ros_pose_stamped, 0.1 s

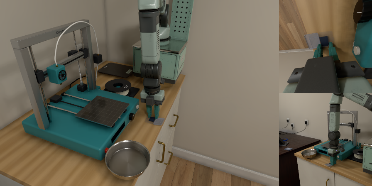R 348 89 16, 0 9 -100, 3 -99 -9, 23. Camera 1026 289 558, -79 -32 -52, -38 92 2
pose: {position: {x: 0.3484, y: 0.0893, z: 0.0165}, orientation: {x: -0.999, y: -0.017, z: 0.002, w: 0.047}}
gripper: {position: 0.0234}

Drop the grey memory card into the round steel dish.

pose: {position: {x: 0.3534, y: 0.0890, z: 0.0305}, orientation: {x: -0.999, y: -0.017, z: -0.001, w: 0.042}}
gripper: {position: 0.0210}
